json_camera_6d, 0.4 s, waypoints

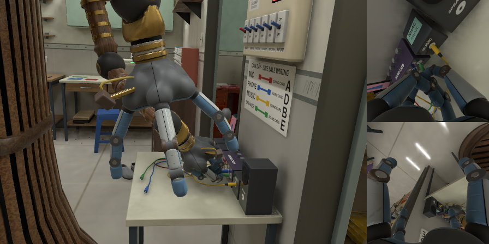R -16 64 523, 21 94 28, -10 -27 96, 195, tips 0 -110 179, 109 0 179, 0 109 179, -109 0 179. L 125 187 967, 61 65 45, 8 52 -85, 1, tips 0 0 172, -26 0 110, 0 -20 176, 15 0 140. Base. Camera 1248, 4 -96 -26
{"right": {"position": [-0.016, 0.064, 0.523], "rotation": [-0.973, 0.227, -0.033, -0.096, -0.269, 0.958], "gripper": 0.195, "thumb": [0.000, -0.110, 0.179], "index": [0.109, 0.000, 0.179], "middle": [0.000, 0.109, 0.179], "ring": [-0.109, 0.000, 0.179]}, "left": {"position": [0.125, 0.187, 0.967], "rotation": [0.786, -0.557, -0.270, 0.078, 0.522, -0.849], "gripper": 0.001, "thumb": [0.000, 0.000, 0.172], "index": [-0.026, 0.000, 0.110], "middle": [0.000, -0.020, 0.176], "ring": [0.015, 0.000, 0.140]}, "base": [0.000, 0.000, 0.000]}

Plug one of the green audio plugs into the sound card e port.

{"right": {"position": [-0.016, 0.064, 0.523], "rotation": [-0.973, 0.228, -0.033, -0.096, -0.269, 0.958], "gripper": 0.195, "thumb": [0.000, -0.110, 0.179], "index": [0.109, 0.000, 0.179], "middle": [0.000, 0.109, 0.179], "ring": [-0.109, 0.000, 0.179]}, "left": {"position": [0.128, 0.187, 0.965], "rotation": [0.786, -0.557, -0.270, 0.078, 0.522, -0.849], "gripper": 0.000, "thumb": [0.000, -0.012, 0.161], "index": [-0.025, 0.000, 0.113], "middle": [0.000, -0.003, 0.166], "ring": [0.021, 0.000, 0.128]}, "base": [0.000, 0.000, 0.000]}
